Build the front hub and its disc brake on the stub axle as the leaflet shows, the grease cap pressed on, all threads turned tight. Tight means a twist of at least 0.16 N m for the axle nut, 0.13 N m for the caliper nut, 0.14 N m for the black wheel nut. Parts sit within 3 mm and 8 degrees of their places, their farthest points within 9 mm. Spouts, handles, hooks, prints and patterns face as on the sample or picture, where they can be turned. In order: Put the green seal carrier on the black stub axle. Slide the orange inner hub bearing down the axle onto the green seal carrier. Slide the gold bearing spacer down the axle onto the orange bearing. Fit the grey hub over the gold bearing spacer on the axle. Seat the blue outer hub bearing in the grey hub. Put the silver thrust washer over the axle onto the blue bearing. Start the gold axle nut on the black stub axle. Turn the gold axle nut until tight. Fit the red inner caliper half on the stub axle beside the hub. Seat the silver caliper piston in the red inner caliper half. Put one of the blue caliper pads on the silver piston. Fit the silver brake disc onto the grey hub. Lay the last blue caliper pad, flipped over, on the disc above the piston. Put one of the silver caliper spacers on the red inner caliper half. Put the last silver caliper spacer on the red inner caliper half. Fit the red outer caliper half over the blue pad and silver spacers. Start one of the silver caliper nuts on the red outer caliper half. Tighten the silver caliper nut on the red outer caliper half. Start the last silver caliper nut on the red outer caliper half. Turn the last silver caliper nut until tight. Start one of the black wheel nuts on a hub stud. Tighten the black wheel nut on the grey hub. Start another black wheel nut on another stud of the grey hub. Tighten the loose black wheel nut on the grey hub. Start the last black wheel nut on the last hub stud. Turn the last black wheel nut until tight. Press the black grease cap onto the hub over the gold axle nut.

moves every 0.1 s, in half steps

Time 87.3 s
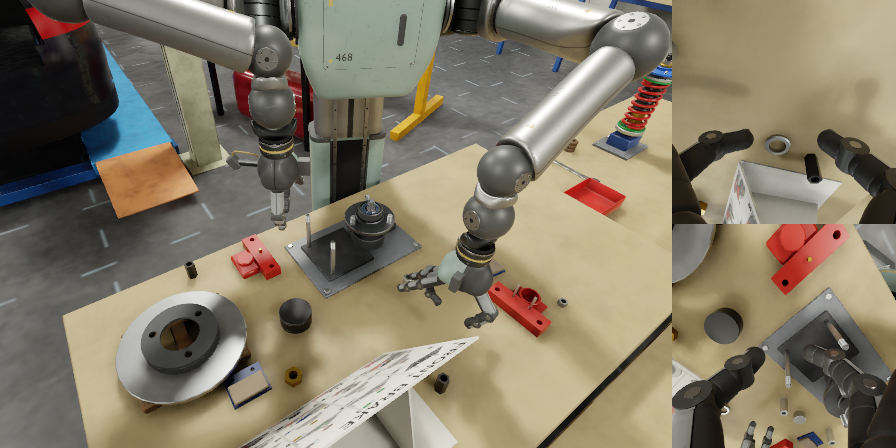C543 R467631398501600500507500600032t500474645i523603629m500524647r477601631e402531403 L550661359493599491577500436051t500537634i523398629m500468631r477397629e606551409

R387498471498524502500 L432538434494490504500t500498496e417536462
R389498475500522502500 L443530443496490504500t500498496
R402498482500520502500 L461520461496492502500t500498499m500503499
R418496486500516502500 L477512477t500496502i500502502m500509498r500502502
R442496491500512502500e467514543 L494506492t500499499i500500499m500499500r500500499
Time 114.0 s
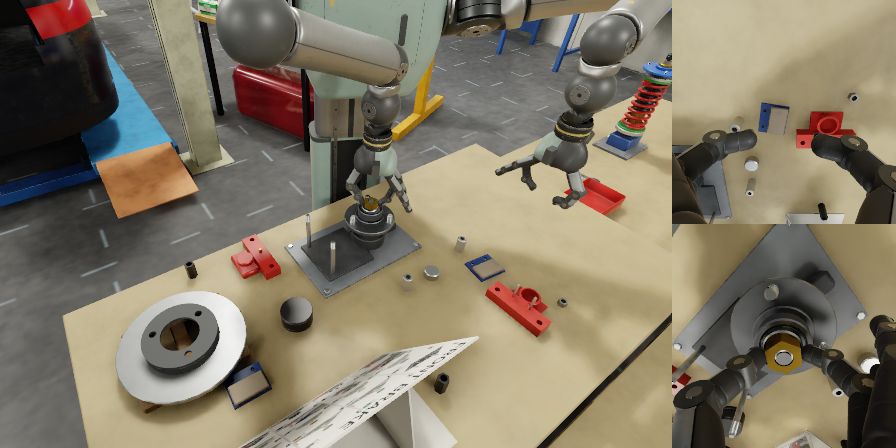C543 R517645429500600500600500494029t500476645i523579645m500522646r477585642e468540386 L605630415500600499554500416042t500531629i523397629m500471631r477397629e651538467

Rt500493500i500513493m500507500r500509494
Ri500514492m500505500r500509494
R498498502500488500500t500497500i500512492r500507495
R498498502500448500500i500509493r500507495
R498498502500406500500i500509493
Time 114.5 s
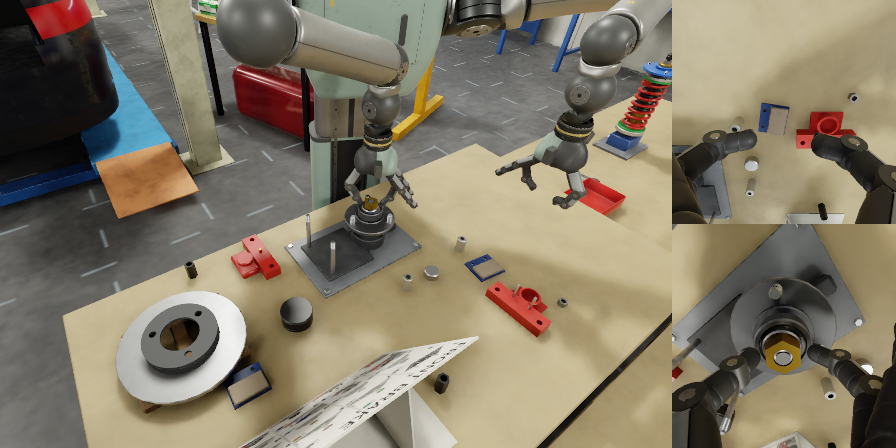C543 R517645429500600500599500511041t500470645i523594636m500528646r477595636e468539386 L605630415500600499554500416042t500531629i523397629m500471631r477397629e651538467

R496500502500388500500i500508493r500504496e504482504
R496500502500384500500r500506495
R498498502500386500500
R498498502500386502500e506484504
R496500502500386502500
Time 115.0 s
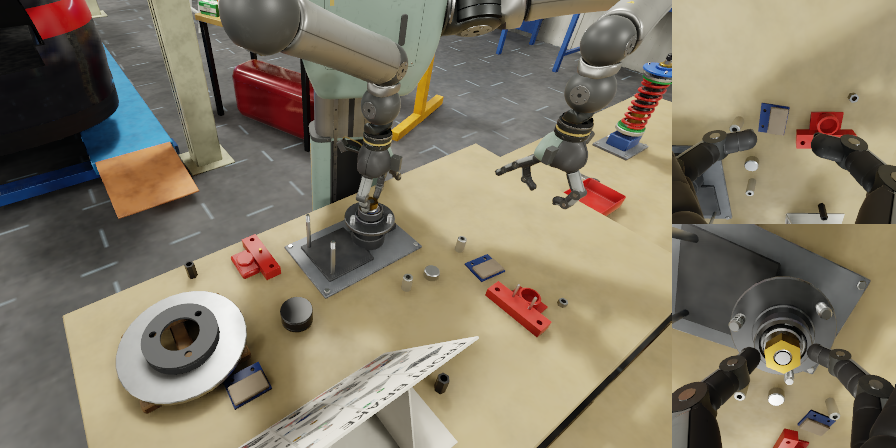C543 R517645430500600500539500592041t500470645i523602629m500528646r477603629e470535388 L605630415500600500554500416042t500531629i523397629m500471631r477397629e651538467

R496500502502384500500i500501500e504482506
R498498502502384500500
R498498502500384500500
R498500502500384500500
R498498500500386500500e504482506
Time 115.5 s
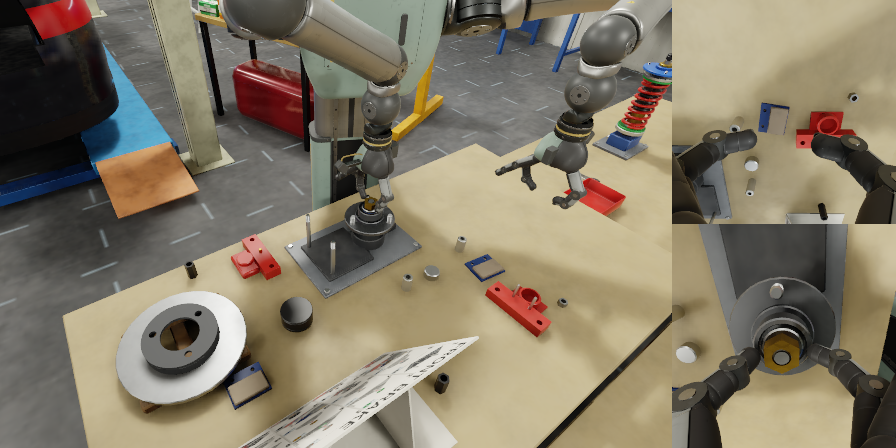C543 R517645430500600500437500577041t500470645i523603629m500528646r477603629e472531389 L605630415500600499554500416042t500531629i523397629m500471631r477397629e651538467

R498498500502386500500
R496498502502386500500e504480508
R496500500500384500500
R498500502500384500500
R498498502502384500500e506484508
